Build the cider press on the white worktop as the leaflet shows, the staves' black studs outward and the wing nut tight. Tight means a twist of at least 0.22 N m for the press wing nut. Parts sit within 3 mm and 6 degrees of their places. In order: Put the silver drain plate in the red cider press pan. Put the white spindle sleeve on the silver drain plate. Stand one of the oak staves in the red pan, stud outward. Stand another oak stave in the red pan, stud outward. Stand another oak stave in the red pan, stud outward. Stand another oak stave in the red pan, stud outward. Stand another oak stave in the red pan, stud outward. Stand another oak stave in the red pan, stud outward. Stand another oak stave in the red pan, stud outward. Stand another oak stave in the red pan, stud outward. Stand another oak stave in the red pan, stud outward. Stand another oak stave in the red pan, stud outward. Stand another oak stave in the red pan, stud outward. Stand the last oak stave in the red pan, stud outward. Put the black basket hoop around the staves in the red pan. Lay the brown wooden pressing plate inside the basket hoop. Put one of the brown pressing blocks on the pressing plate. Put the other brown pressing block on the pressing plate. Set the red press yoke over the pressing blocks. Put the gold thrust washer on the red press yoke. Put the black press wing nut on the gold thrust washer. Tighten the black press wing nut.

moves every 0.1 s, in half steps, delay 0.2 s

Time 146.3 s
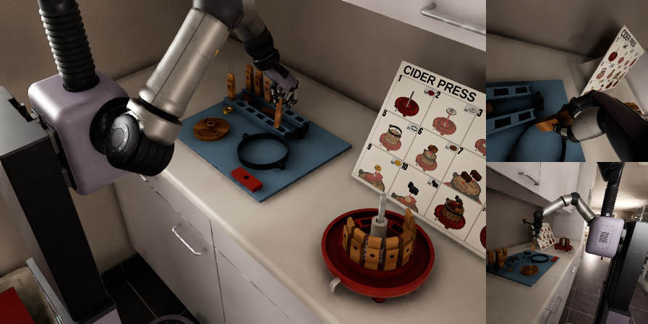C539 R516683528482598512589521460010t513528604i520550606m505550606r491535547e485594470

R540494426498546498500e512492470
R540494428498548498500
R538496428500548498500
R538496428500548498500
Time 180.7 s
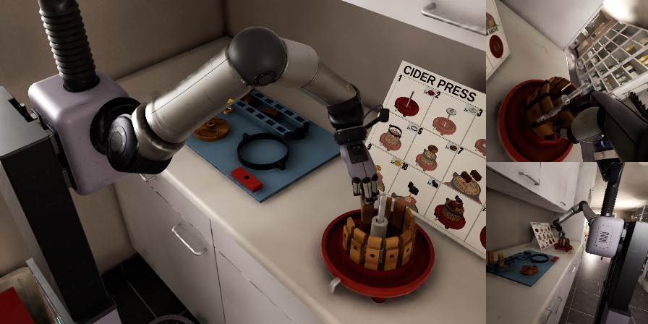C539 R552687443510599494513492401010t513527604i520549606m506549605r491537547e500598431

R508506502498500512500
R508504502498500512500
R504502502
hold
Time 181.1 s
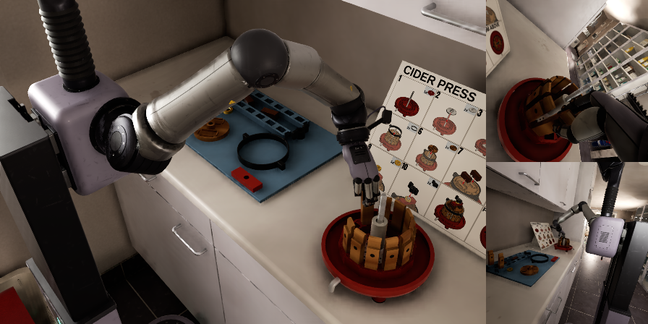C539 R553688443504600493513492401010t513527604i520549606m506549605r491537547e502600432

hold
hold
R500506500500500502500
R502516502500500504500
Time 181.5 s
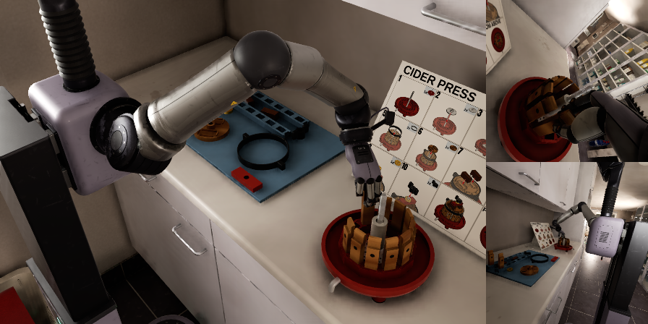C539 R553688443503600493513492401010t513527604i520549606m506549605r491537547e502600432

R502522502e512520502
R500522502t501509497i499495498m500497498
R498516500t500503499i500498499m500499499
R498508500t500499500i500501500m500501500
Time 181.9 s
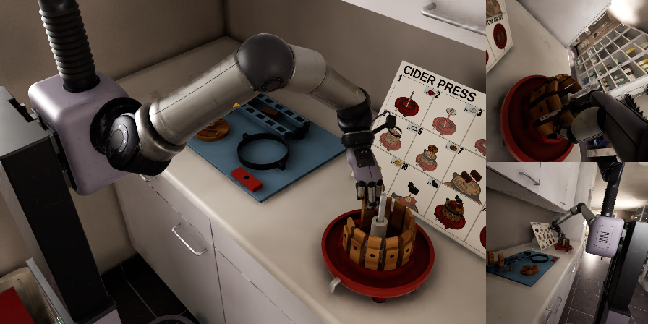C539 R554691443501600493513493401010t513527604i520549606m506549605r491537547e504603433

Rt500498500i500502500m500502500
Rt500497500i500504500m500503500
Rt500496500i500505500m500504500
Rt500494500i500508500m500507500r500499503
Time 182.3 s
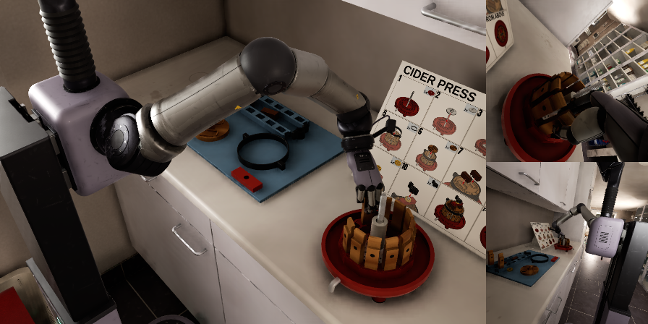C539 R554692443501600493513493401014t513524605i520551606m506551605r491537547e504604433

Rt500497500r500498505
Rr500498505
R498496502r500498505
R498478502r500499504
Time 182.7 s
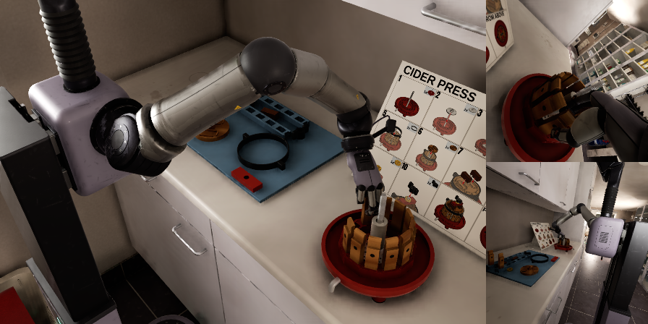C539 R554692443501600493513493401026t513520605i520558606m506558605r491535551e504604433

R496456504500498500500
R492438512498494500500
R486434528498488500500e478468496
R474446554496480500500e480470510
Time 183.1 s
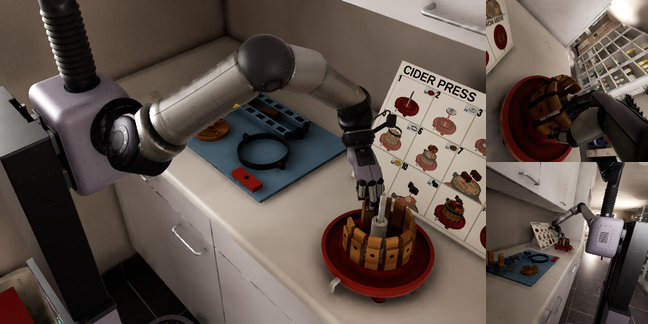C539 R554687444501600493515493401026t513520605i520559606m506558605r491534555e502600432

R465462580496470500500e480474528
R457480598496462498500e482478546
R455490610496456498500e482482554
R451496614496456498500e484486560
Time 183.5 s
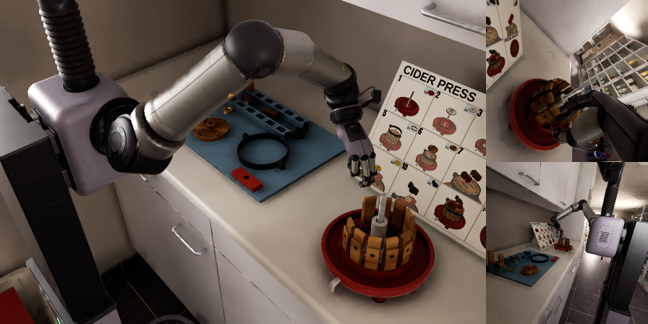C539 R549679456503600491530490405026t513520605i520559606m506558605r491534555e498595436

R451498614496456498500e484490562
R451498612496456498500e482492562
R451498612496454496500e480494562
R451498612496454496500e478496562
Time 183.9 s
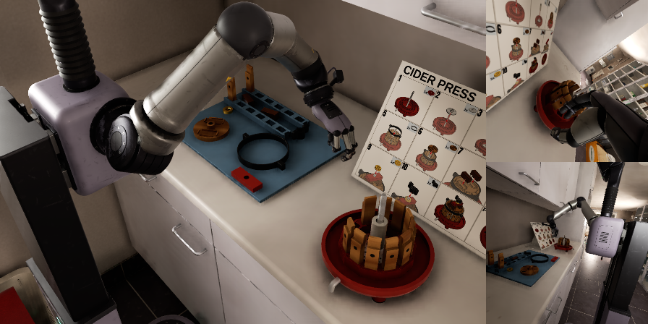C539 R541679476507599489555487417026t513520605i520559606m506558605r491534555e495593447

R449500614496454496500e478500562
R451500614498456496500
R451498614498456496500
R451498612498456496500
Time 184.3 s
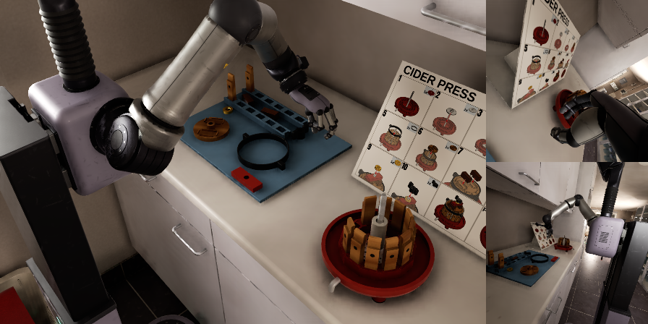C539 R533679496512599489575483436026t513520605i520559606m506558605r491534555e491593459

R451498610498454496500e474510556
R451500610498454496500e478514552
R451500610498454496500e476516550
R451498612500456496500e472516552
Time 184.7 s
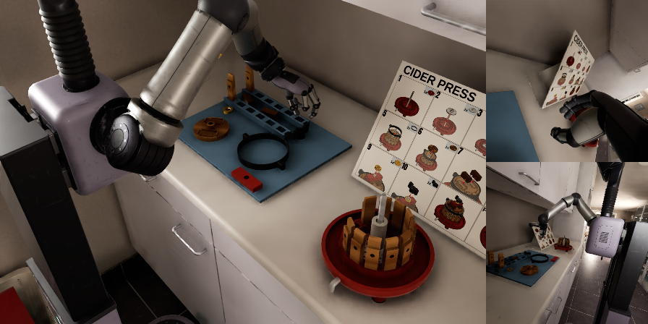C539 R525679516518598492589481459026t513520605i520559606m506558605r491534555e486595469

R451498612500456494500e472518550
R451498612500454494500e472520548
R451500610500454494500e474522546
R451498610502454496500e474524544
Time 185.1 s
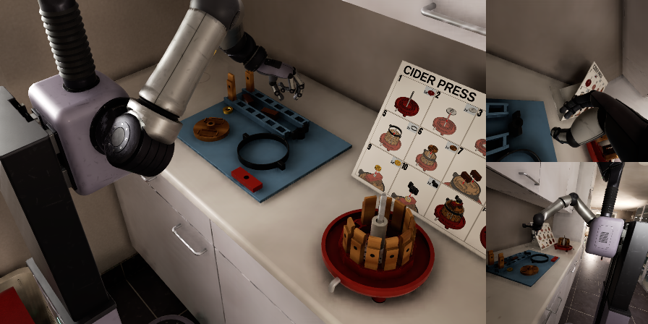C539 R516679536522597496596477485026t513520605i520559606m506558605r491534555e481598479

R451498610502456496500e474526542
R453498610502454494500e474530542
R451500610502454494500e486540538
R453500610502454494500e494546536
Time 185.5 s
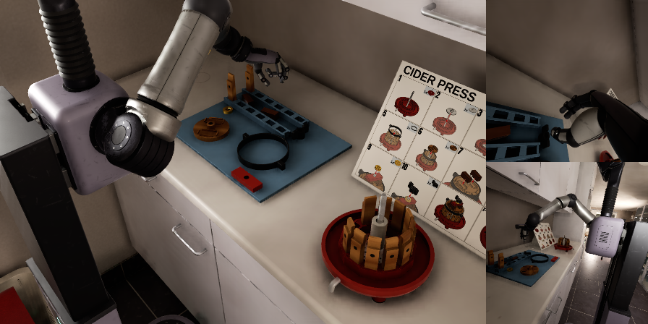C539 R508679556525597503596475512026t513520605i520559606m506558605r491534555e476603486

R453500610502454496500e504556534
R455502610504454496500e504562534
R455508608504456496500e504572534
R457518604504458496500e498582536
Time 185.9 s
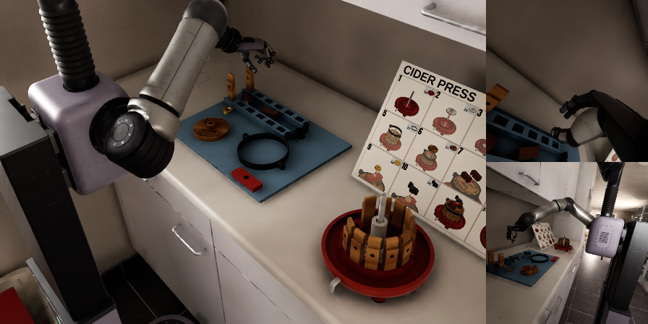C539 R500679576526596510588472538026t513520605i520559606m506558605r491534555e476612493

R461526594504462496500e492584534
R472536570504470496500e492576526
R482538542504480496500e496560518
R492528518502490498500e500538508
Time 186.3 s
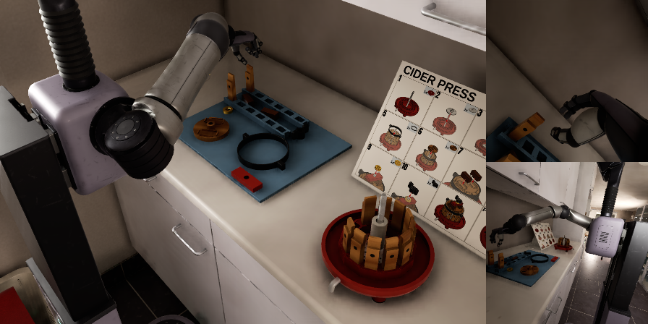C539 R493683593525595518576470557026t513520605i520559606m506558605r491534555e475626499

hold
hold
hold
hold
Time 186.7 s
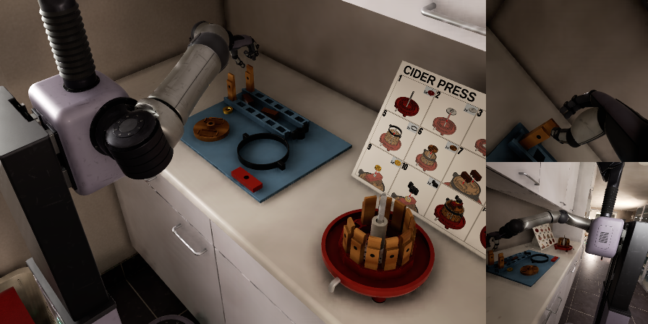C539 R492687595525595520574469560026t513520605i520559606m506558605r491534555e474631500

hold
R500500498
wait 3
R500512498
R500524498500502500500
R500536500
R498540500t500504500i500495500m500496500e500534504
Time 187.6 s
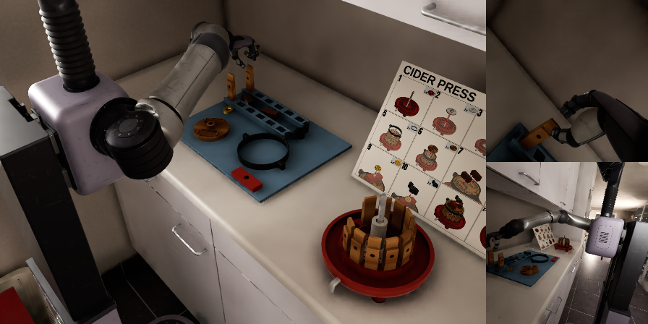C539 R493688595525595520574469560026t513520605i520559606m506558605r491534555e475632500

R498540500t500505500i500494500m500495500
R498536498t500505500i500494500
R500524498t500504500i500494500m500495500
Rt500504500i500494500m500495500
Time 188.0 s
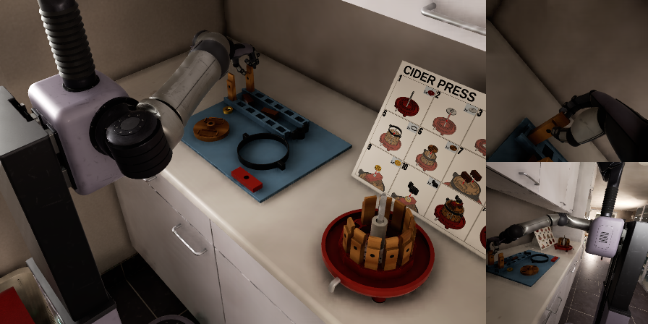C539 R493695595525595519574469559019t513524605i520554606m506555605r491534555e474638501

Rt500504500i500494500m500495500
Rt500499500i500498499
Rt500505498i499497498m499499499
R500500500500502500500t501510497i499495498m499497498r500500498
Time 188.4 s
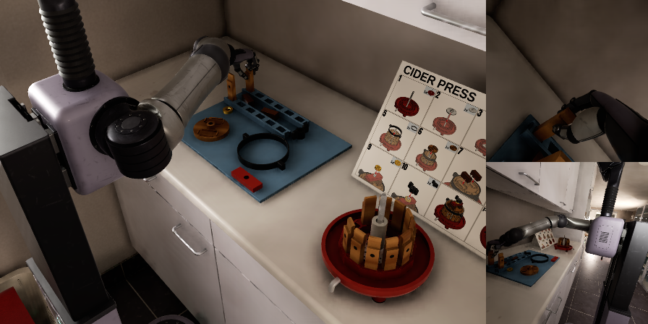C539 R493697595525595519574469559012t513526605i521550606m506550606r491534555e474638501

Rt501514496i499494498m499497498
Rm500496498r500500497
Rm500495498
R498494498t501511497i498493498r500500498
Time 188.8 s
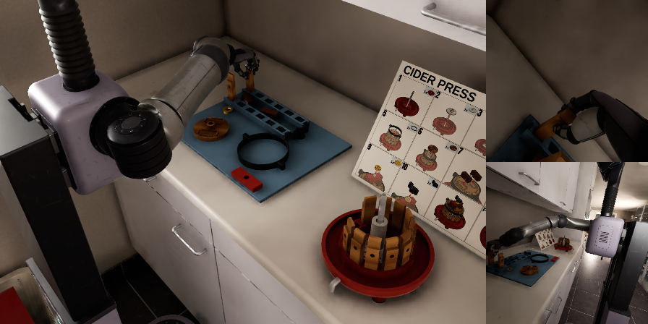C539 R493698595525595519575469559011t513527604i521549606m505550605r491534554e474639501

R498476498r500500498
R500456494
R500446476500506500500r500500498
R502446450502514500500
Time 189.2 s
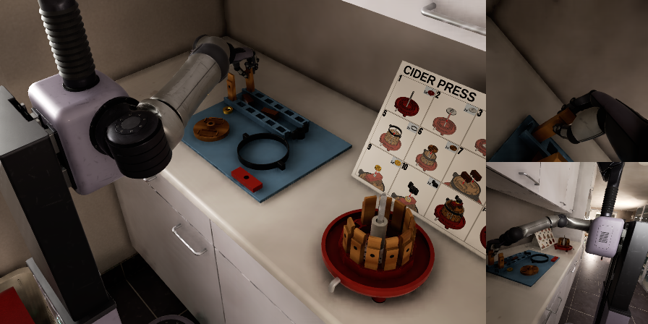C539 R493694595525595519575469559010t513527604i520549606m505550605r491534551e474636501

R505454416502522502500i499494498r500501498e548428460
R509462390500528502500e556430448
R513474374500534502500
R515482368500536502500r500501498
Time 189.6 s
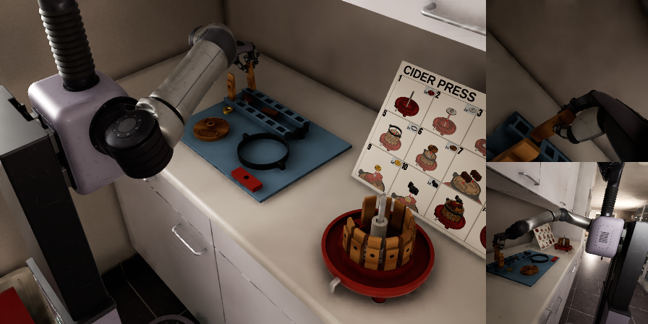C539 R494686583526595517581469550010t512527604i520549606m505550605r491535549e482624494

R517490366500538502500
R519494366500538502500
R523496368500538502500e540466442
R525496368500538502500e540472440
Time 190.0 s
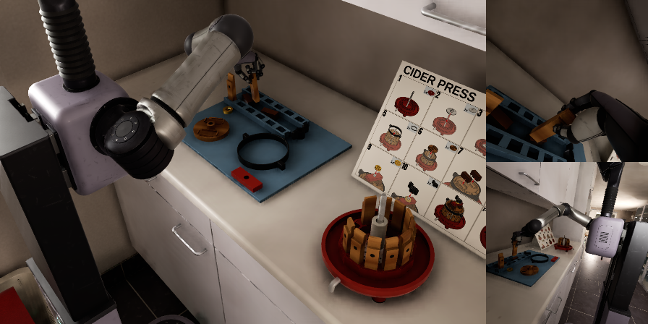C539 R497684560528595512590469531010t512527604i520549606m505550605r491535547e489615484

R529496368500538502500e540476436
R531494368500538502500e536478434
R533494370500538502500e534482430
R535494370500538502500e532484426
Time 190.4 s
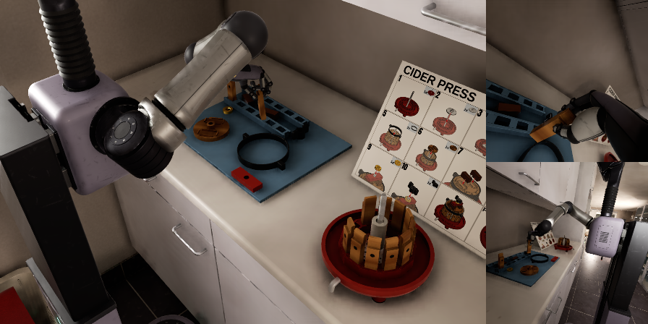C539 R502683536529595507595470509010t512527604i520549606m505550605r491535547e496610473

R539496372500538502500e533486420
R541496372500540502500e531490418
R543496374500540502500e529494412
R545496374500540500500e525496406
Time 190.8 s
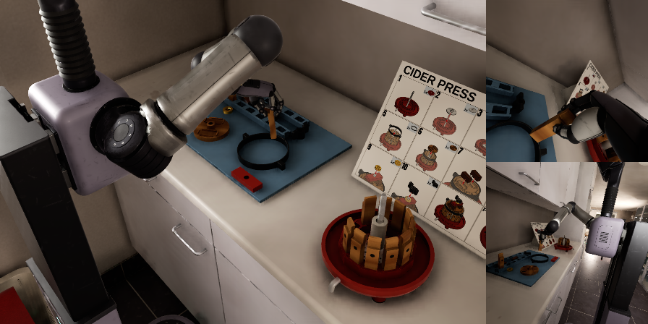C539 R509682514529596502595472487010t512527604i520549606m505550605r491535547e502607459

R549496374500538500500e521500400
R551494376500538500500e517504394
R553494378500538500500e511510390
R555494380500538500500e505516386
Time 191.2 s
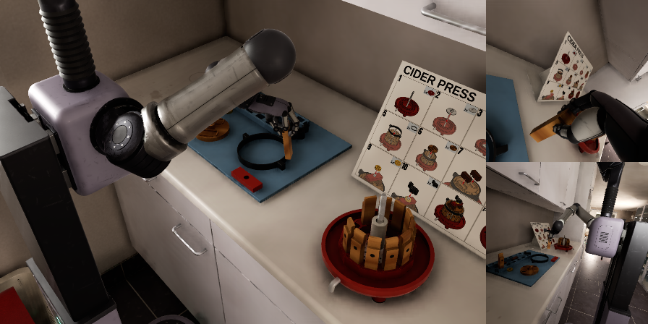C539 R517681491528596496590472466010t512527604i520549606m505550605r491535547e506607441

R557494382502538500500e495518386
R559494382502538500500e483508394
R561494384502536500500e477510398
R565494386500536500500e477522402
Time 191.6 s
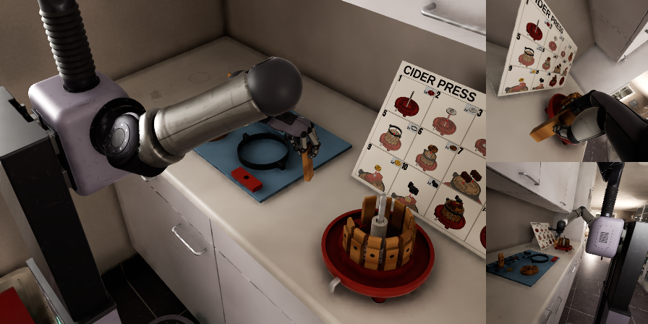C539 R528681469526596491579473445010t512527604i520549606m505550605r491535547e506609421

R565494388500536500500e477538404
R565496394500534500500
R557500410500530498500
R546504430500524498500
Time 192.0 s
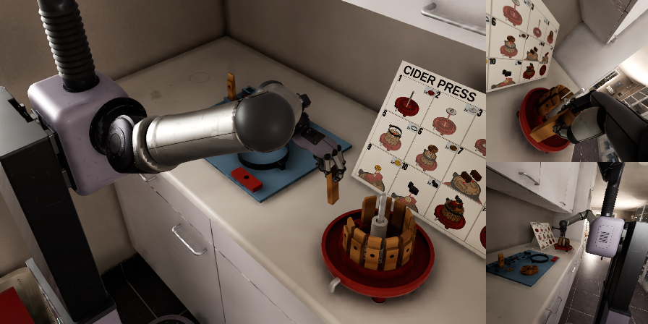C539 R539680449523596487566475429010t512527604i520549606m505550605r491535547e501615404

R528518458
R514532482
R502528496
R500514500
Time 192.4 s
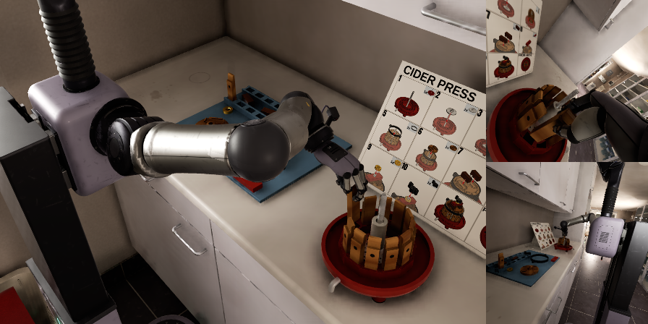C539 R545683440522596485558475423010t512527604i520549606m505550605r491535547e500619398

hold
hold
hold
hold
hold
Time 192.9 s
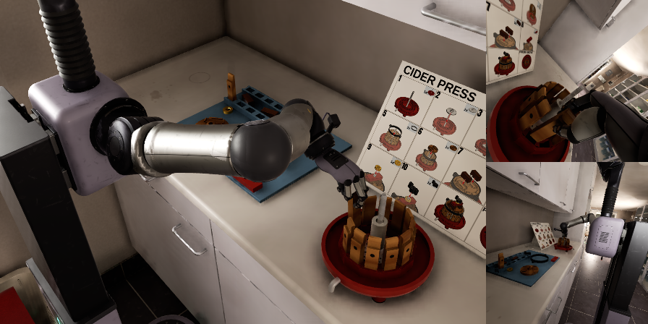C539 R546685440522596485558474423010t512527604i520549606m505550605r491535547e500619399

R498498504
R498498506
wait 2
R498498502
hold
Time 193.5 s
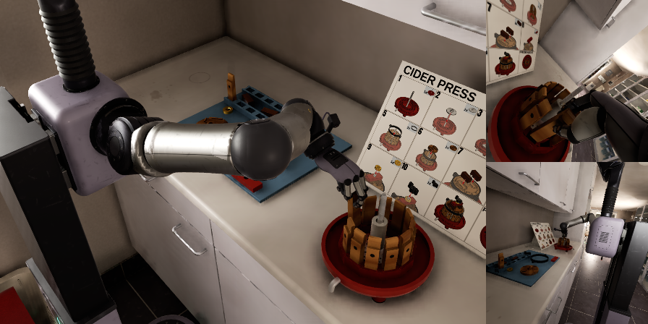C539 R545685440522596484558474423010t512527604i520549606m505550605r491535547e501619400

hold
R498500500506504500500
R500500498512504500500e492520478
R500502498
R498504498506502500500
hold
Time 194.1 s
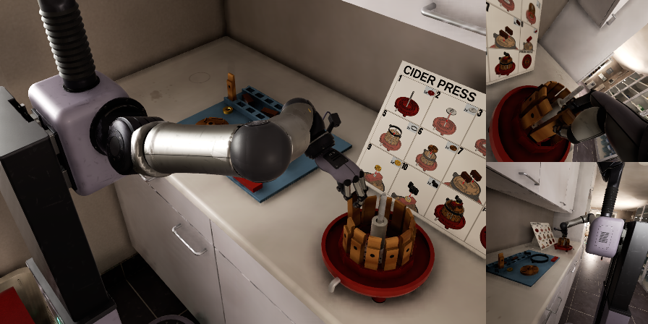C539 R546685440522597488557478421010t512527604i520549606m505550605r491535547e500621397

R496504502
R496504500
hold
R496502498
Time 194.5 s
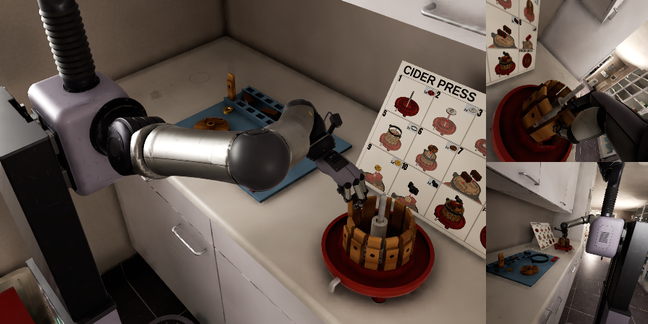C539 R545686440521597490556479420010t512527604i520549606m505550605r491535547e500622397

R498500500498500502500
R502502504496500506500t502512496m500496499r500501500
R508504508492500510500
R506504508
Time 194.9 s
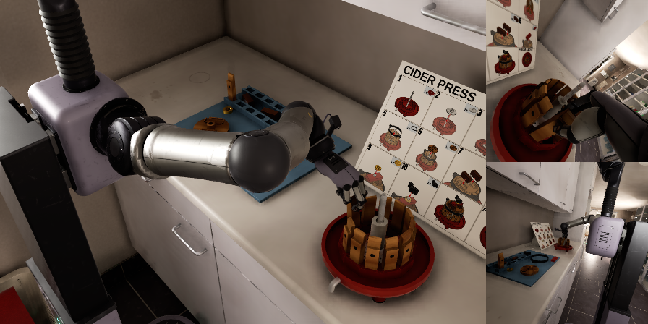C539 R545687439521597489557479420010t513527604i520549606m505550605r491535547e500621397

hold
hold
R498498502
hold
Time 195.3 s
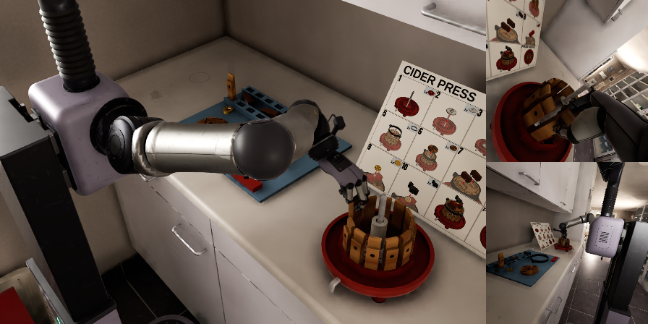C539 R546687440517598486557479421010t513527604i520549606m506550605r491536547e501620400

hold
R500508504498500502500
R502516504496500504500
R502522504496500504500e512506516
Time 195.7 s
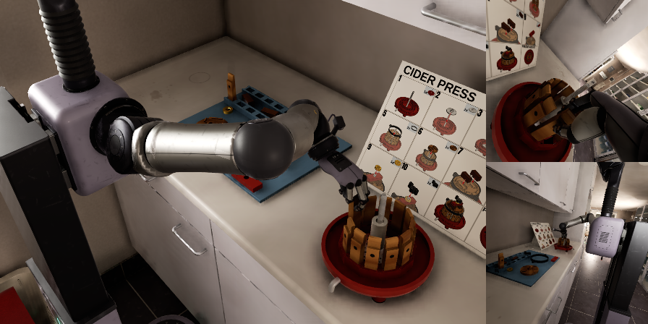C539 R546687440517598486557479421010t513527604i520549606m506550605r491536547e501619401

R500524502t501509497i499495498m499497498
R498518502t500503499i500498499m500499499
R498510500t500499500i500501500m500501500
Rt500498500i500502500m500502500
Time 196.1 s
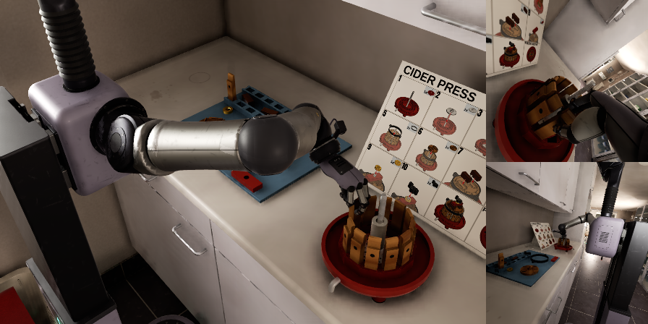C539 R547692441515598484558478421010t513527604i520549606m505550605r491536547e503620403

Rt500497500i500504500m500504500
Rt500496500i500505500m500505500
Rt500494500i500508500m500507500r500499504
R498498502t500497500r500498505
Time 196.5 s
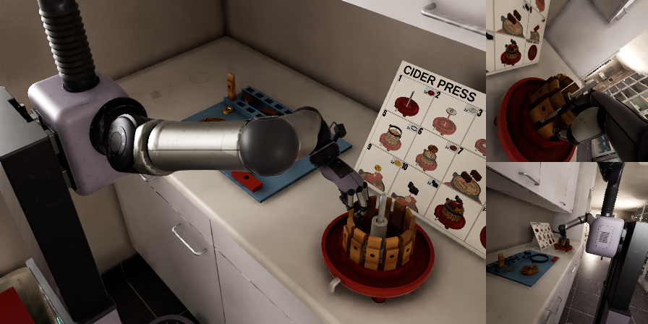C539 R547692440515598484558478421016t512524604i520552605m505553605r491536547e503620403

Rr500498505
Rm500501500r500499505
R498496502
R498476502
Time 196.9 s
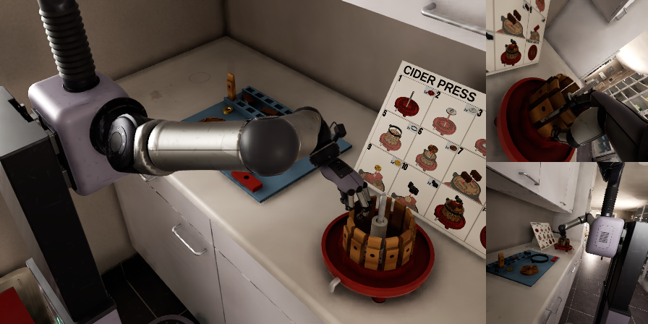C539 R547692440515598484558478421026t512520604i520559606m505559605r491534552e503620403

R496454504r500500501
R490440516500494500500
R482440534500488502500i500499500
R470450566502480502500r500500501
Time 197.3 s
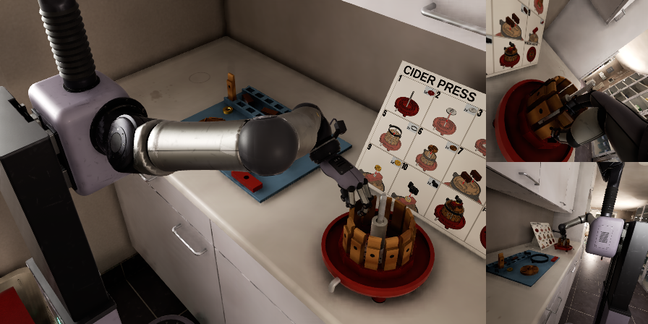C539 R546688441515598484558478421026t512520604i520559606m505559605r491534555e502618402

R457464592502472504500t500501500e508464544
R447478612502466504500m500499500e514462562
R443488620504462506500i500499500m500499500
R441496622504460506500
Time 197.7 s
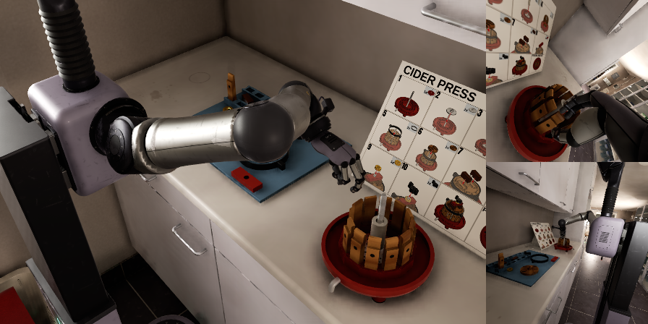C539 R541680453515598487568480430026t512521604i520558606m505559605r491534556e503612409

R441498622504460506500
R441500622502460504500e507474590
R441500624504460504500i500499500e505482590
R441500624502460506500m500499500e501486590
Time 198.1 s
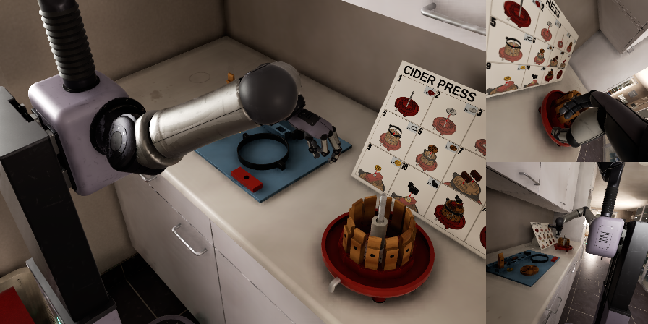C539 R531679474515599492583483448024t512521604i520557606m505558605r491534556e504605424

R443498624502460506500m500499500e497488590
R443498624502460506500t500501500e491492588
R443498624502460506500e489496586
R441500624502460506500e485500584
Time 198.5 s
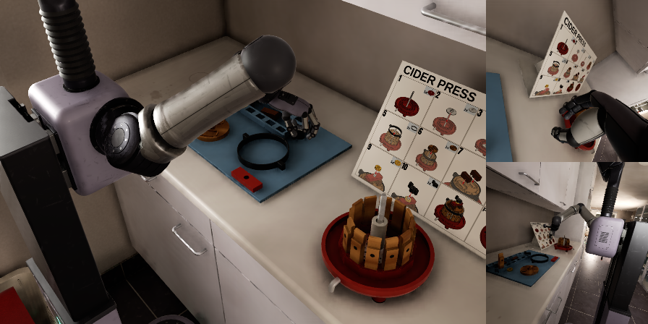C539 R521679496513599496594486469023t512521604i520556606m505557605r491534556e504603441

R441498622502462506500e483504584
R441500622502462506500e479508582
R443498624502460506500e477512580
R443498624500460506500e476516578
